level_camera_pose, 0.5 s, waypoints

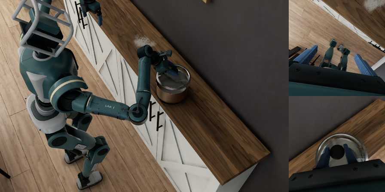R 151 1190 1044, 73 68 5, 7 0 -100, 40. L -292 1122 1366, 0 100 0, 77 0 -63, 110. Camera 2298, 0 80 60, 100 0 0
R538797511573568505507500400040 L427781592500600500577500437110

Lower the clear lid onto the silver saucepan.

R537803511573568505507500400030 L427780592
